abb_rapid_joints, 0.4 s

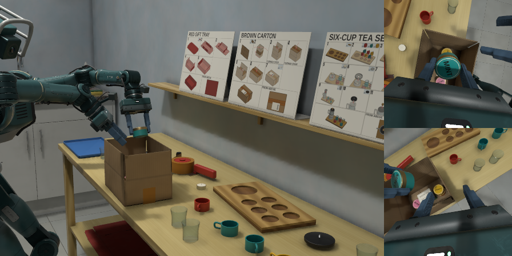R joints 129 61 -126 124 -115 60 71, 508 -257 252, 67 0 -74, -1 -100 -1, 70. L joints 102 -5 -95 50 -69 67 -19, 569 -139 254, 14 -43 -89, -95 -31 0, 56. Torso joints 363. Base. Camera 542 -1768 616, 13 97 -21, 99 -13 1
T_ROB_R: MoveAbsJ [129.2,60.7,-125.6,123.6,-114.6,60.0,70.5], vmax, fine, tool0;
T_ROB_R: g_MoveTo 70.4;
T_ROB_L: MoveAbsJ [101.9,-4.7,-94.9,50.4,-69.1,67.3,-18.6], vmax, fine, tool0;
T_ROB_L: g_MoveTo 55.7;
Set_torso [362.6];
Set_base [0.0,0.0,0.0];

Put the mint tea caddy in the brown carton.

T_ROB_L: MoveAbsJ [104.8,-0.7,-100.9,57.7,-69.8,80.7,-14.8], vmax, fine, tool0;
T_ROB_L: g_MoveTo 53.3;
Set_base [0.0,0.1,0.0];
